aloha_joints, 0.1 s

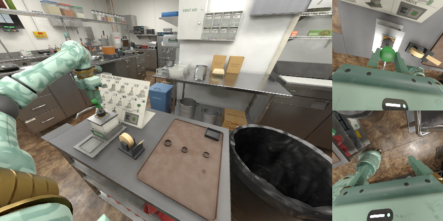R joints 19 137 -10 110 162 -93 35, 355 -446 298, 0 0 -100, 0 -100 0, 110. L joints 117 86 -87 82 144 -142 58, 393 600 229, 1 0 -100, 12 -99 0, 40. Torso joints 293. Base. Head 31 34. Camera 160 47 497, 71 43 -56, 52 -85 0
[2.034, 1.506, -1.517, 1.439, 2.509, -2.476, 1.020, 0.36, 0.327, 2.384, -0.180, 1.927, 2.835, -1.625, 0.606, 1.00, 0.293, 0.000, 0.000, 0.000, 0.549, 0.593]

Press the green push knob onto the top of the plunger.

[2.035, 1.503, -1.517, 1.436, 2.511, -2.479, 1.020, 0.52, 0.327, 2.384, -0.181, 1.928, 2.834, -1.624, 0.606, 1.00, 0.293, 0.000, 0.000, 0.000, 0.547, 0.593]
